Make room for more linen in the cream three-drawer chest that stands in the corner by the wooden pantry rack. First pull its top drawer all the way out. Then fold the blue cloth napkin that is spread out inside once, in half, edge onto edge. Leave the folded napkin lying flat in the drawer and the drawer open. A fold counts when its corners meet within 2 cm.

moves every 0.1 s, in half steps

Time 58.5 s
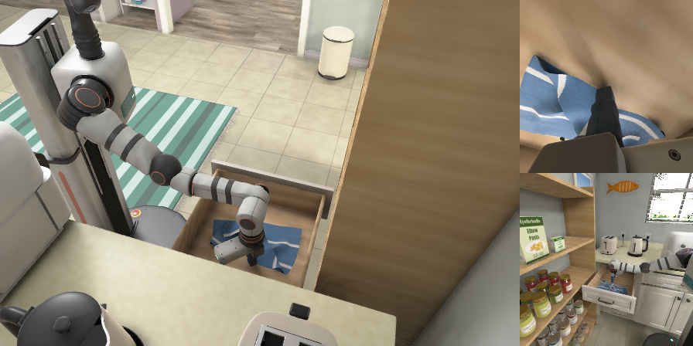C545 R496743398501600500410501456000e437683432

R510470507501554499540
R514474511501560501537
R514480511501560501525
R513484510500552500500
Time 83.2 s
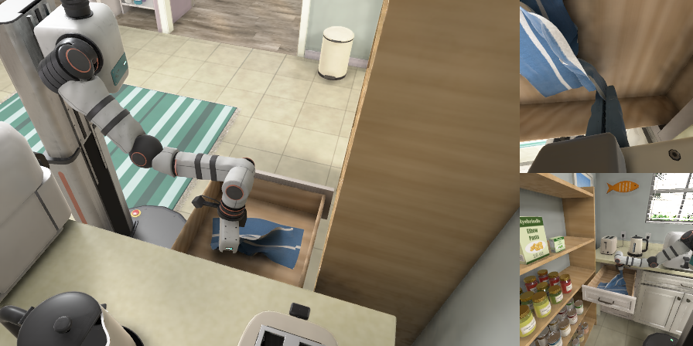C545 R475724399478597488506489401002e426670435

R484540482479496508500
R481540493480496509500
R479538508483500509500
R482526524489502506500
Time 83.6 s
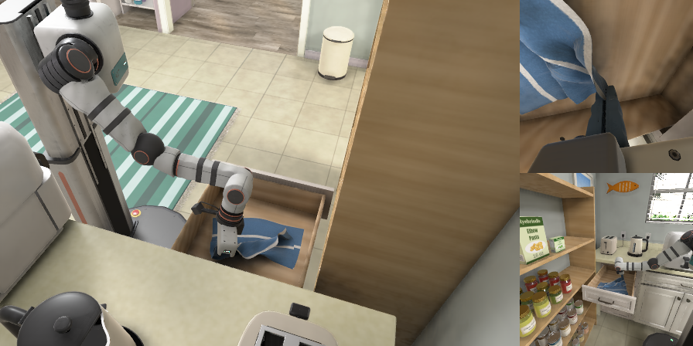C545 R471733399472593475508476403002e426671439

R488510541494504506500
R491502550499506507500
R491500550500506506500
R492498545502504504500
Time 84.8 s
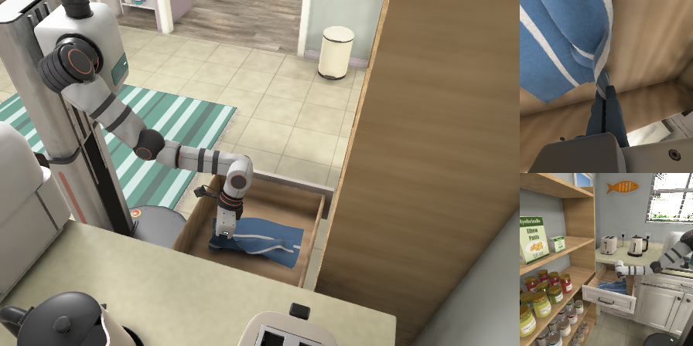C545 R469732411467591474504474403002e424674447

R498464470491502497500
R498462465490502499500
R498462459487500499500
R498468456486500500500
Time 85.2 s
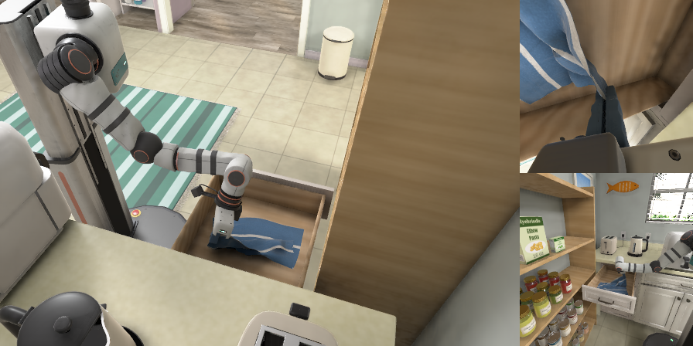C545 R469724402468589467503466406002e423674444

R496478452483500503500
R495490448482500505500
R493506452479500505500
R492518456477500506500
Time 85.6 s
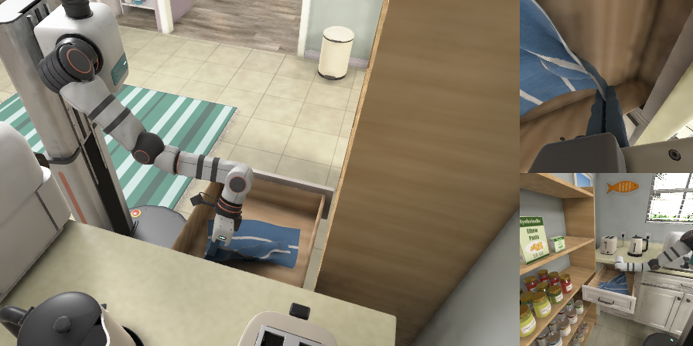C545 R468723391464582455504454412002e425672441

R492524465480500506500
R495522473483498503500
R497512486490498502500
hold
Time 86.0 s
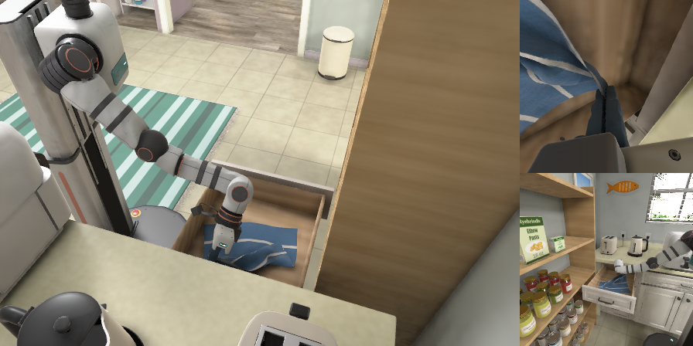C545 R467727385462576448506446416002e428669440

R497500503
hold
hold
hold
R487498510501502501500
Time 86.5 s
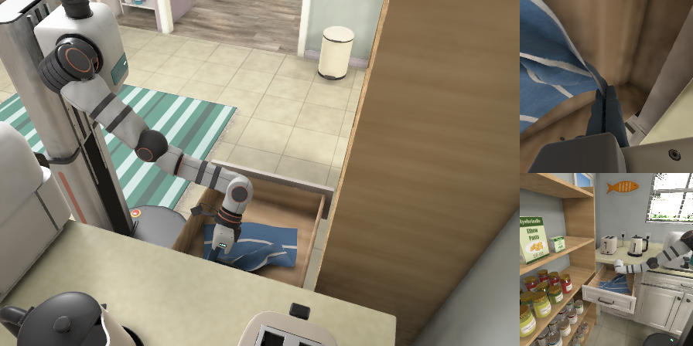C545 R467727386462576448506446416002e428670440

R476500522504506504500
R474500527510506504500
R475500532513506504500
R478500534517504502500
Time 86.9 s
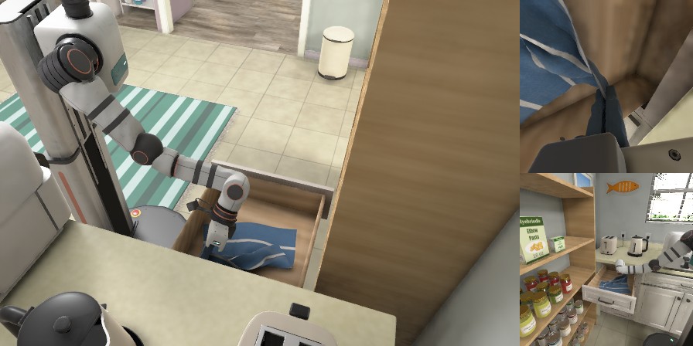C545 R462728391458579455504452413002e424673441

R484500537520504500500
R488502538521504498500
R489504540523502497500
R495508540521500495500
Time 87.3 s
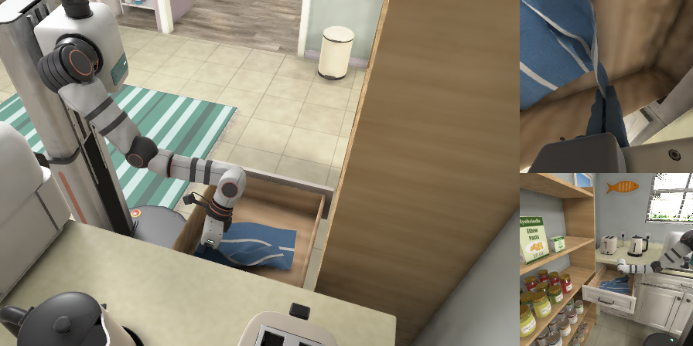C545 R459728399459585469501466406002e420677441

R501510540523500494500
R502510538520502494500
R502510532517502494500
R502506518511500497500
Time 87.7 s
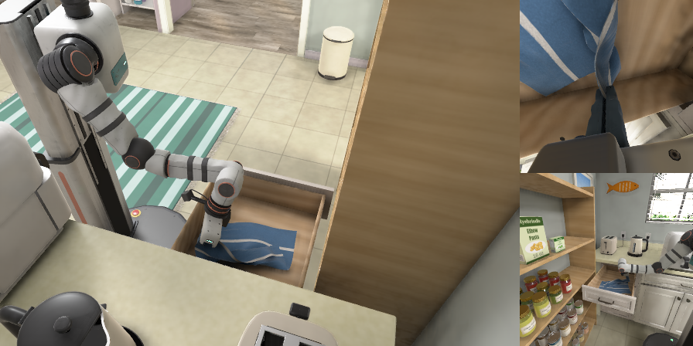C545 R460731407462591482500480402002e418678442

R500500506
hold
hold
hold
R499504516503500500500
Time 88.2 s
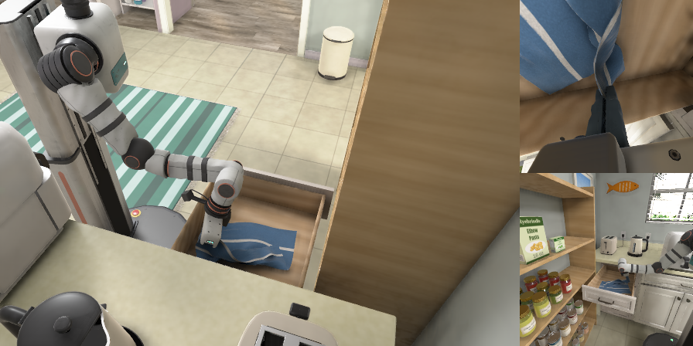C545 R460731408462591484500482402002e418678441

R499510527506500500500
R499510533507500498500
R499512533507500498500
R498516531506500500500
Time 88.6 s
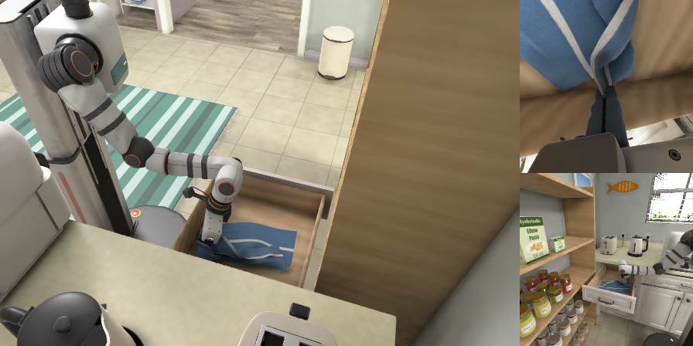C545 R460734415463592488500487401002e417679444

R498518528506502500500
R501522525506502500500
R500524523506500500500
R500524520
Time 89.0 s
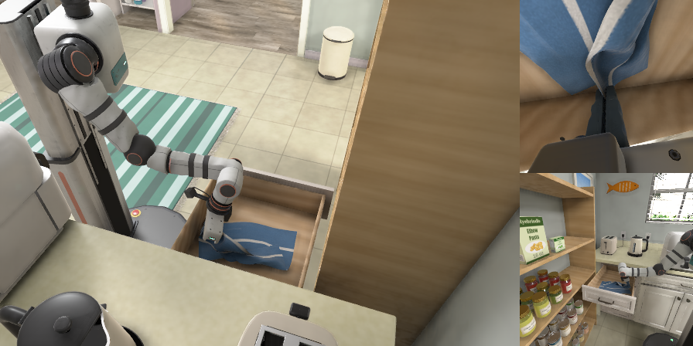C545 R460740420462592492499491400002e417679446

R500522517503500500500
R499512510
R499504504
hold
hold
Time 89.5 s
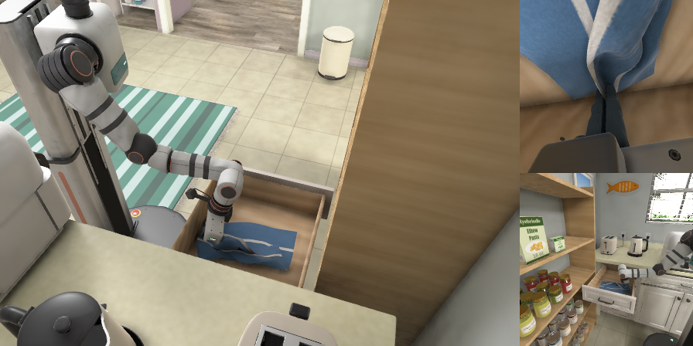C545 R460742421462592493499492400002e418679447

hold
hold
hold
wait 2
R497500503494494503500
